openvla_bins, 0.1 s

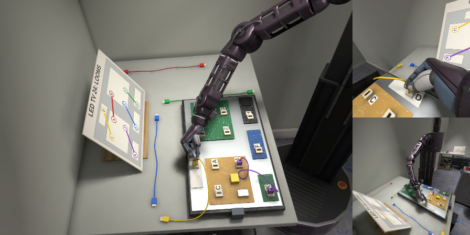R 65 141 1089, 26 96 3, -95 26 -14, 0, tips 13 31 105, 14 43 106, 5 38 53, -9 36 47, -18 35 43. Base. Camera 1040, -6 -62 -78

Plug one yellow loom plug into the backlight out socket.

128 128 129 128 128 128 0 128 130 127 128 126 127 128 128 128 128 128 128 128 128 128 128 128 128
